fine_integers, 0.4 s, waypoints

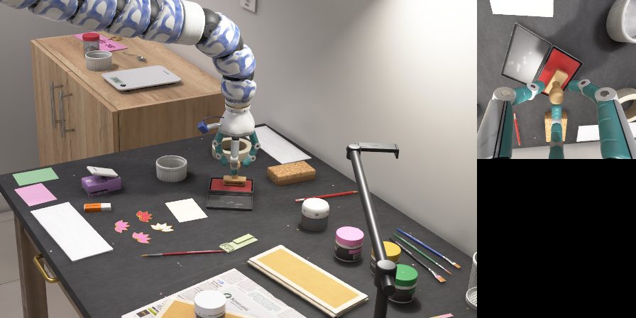R 836 -289 72, 2 4 -100, 56 83 5, 44, tips 0 -30 146, 26 15 147, -25 15 147. Camera -82 -1809 910, 47 77 -42, 86 -51 4
83631,-28920,7163,9145,29961,731,4355,0,-2989,14650,2591,1498,14667,-2541,1499,14679

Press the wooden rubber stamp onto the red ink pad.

83691,-28997,5373,9114,29930,775,4316,0,-2984,14697,2600,1498,14661,-2581,1484,14659
